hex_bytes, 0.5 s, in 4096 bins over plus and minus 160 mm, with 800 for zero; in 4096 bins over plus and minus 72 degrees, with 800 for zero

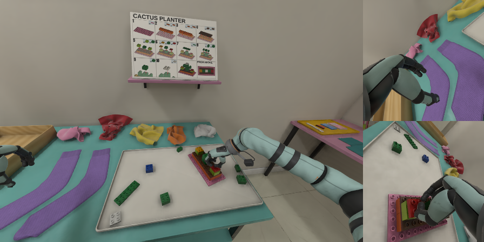R 163 438 359, -5 100 -4, -96 -4 26, 0, tips 14 29 90, 15 46 92, 5 38 52. L -426 316 215, 0 100 0, 33 0 -95, 53, tips 13 -6 104, 18 -72 106, 3 -72 105. Base. Head -15 18. Camera 502, 3 51 86, 100 -6 0

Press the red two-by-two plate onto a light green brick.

7F87EA864800800800FFF8008008008008008008008008007FD8047FE80080080057A800800800800800800800800800800800800800800
